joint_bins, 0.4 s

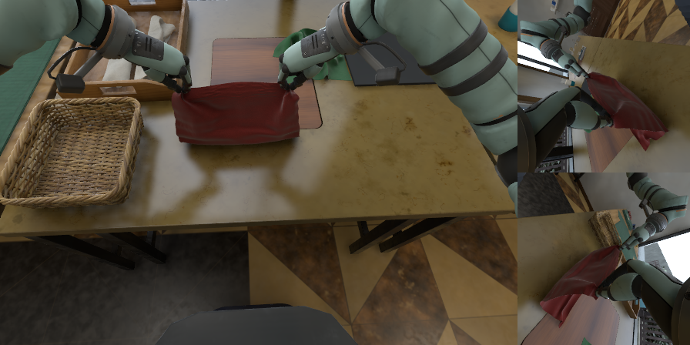R joints 69 47 -30 103 108 -93 -10, 560 -90 160, 30 0 -95, 0 100 0, 0, tips 13 42 104, 13 52 105, 5 37 54. L joints 77 61 -46 104 114 -75 -18, 560 116 160, 30 0 -95, -1 100 0, 0, tips 12 -38 105, 14 -49 106, 5 -38 53. Torso joints 143. Base. Head -3 46. Camera 207 -4 483, 48 -4 -88, -5 -100 1

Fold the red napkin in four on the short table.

113 131 126 146 122 134 135 1 128 128 128 128 128 128 128 128 128 115 133 126 146 119 136 135 0 128 128 128 128 128 128 128 128 128 128 128 128 128 128 128
